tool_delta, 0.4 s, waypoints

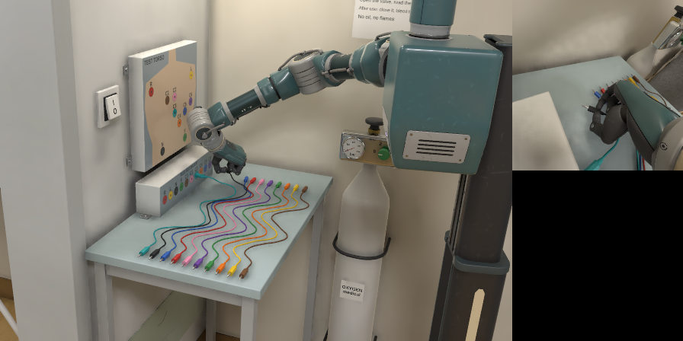R -55 625 1600, -12 94 33, 94 0 34, 1, tips 18 35 106, 19 56 108, 6 45 63, -10 43 56, -22 42 51. Base. Camera 656, 2 36 93, 100 -4 0

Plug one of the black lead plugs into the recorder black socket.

R461462449514503468499t501510495i502490494m500500500r500501500l500500500 B500500500
